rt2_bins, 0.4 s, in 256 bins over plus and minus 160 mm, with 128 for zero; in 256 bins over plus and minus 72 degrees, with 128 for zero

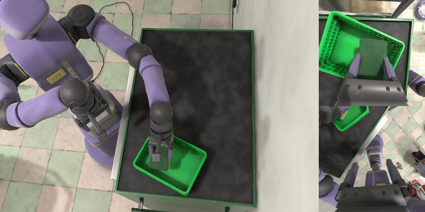R 378 2 1199, 0 0 -100, 0 -100 0, 68. L 533 88 1042, 29 -37 -88, -78 -62 0, 51. Camera 771 26 1950, -38 17 -91, 62 78 -11

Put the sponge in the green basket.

0 128 128 128 128 128 128 0 128 128 99 128 128 128 0
